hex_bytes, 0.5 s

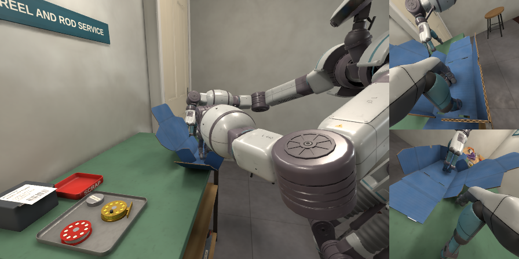R -23 367 1137, -1 100 1, -26 1 -97, 119, tips 21 -21 148, 30 132 153, 6 137 150. L 49 369 834, 0 100 0, 17 0 -99, 50, tips 21 -21 153, 30 -91 154, 6 -92 154. Base. Camera 1211, 0 27 96, 100 1 0

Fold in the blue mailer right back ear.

A8877C79880080080000080080080080C8147E8800800800800800800800800800B377F38268048007EA8008007EC7FE800800800
